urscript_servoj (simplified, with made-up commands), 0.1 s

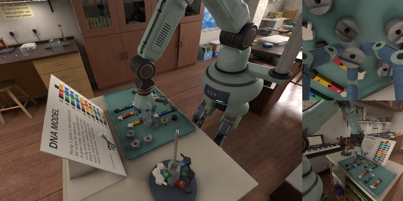R joints 11 35 101 4 34 -16, 469 -97 58, 0 0 -100, 100 4 0, 31, tips 0 -23 147, 21 12 147, -21 12 146. Torso joints 215. Base. Camera 754 290 520, -51 -62 -60, -75 66 -5
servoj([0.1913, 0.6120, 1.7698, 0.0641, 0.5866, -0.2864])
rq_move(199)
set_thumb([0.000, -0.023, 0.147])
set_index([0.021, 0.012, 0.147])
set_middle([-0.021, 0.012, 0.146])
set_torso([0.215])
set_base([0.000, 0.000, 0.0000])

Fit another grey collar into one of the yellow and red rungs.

servoj([0.2916, 0.6507, 1.6941, 0.0899, 0.6288, -0.5093])
rq_move(226)
set_thumb([0.000, -0.019, 0.145])
set_index([0.015, 0.008, 0.144])
set_middle([-0.015, 0.009, 0.144])
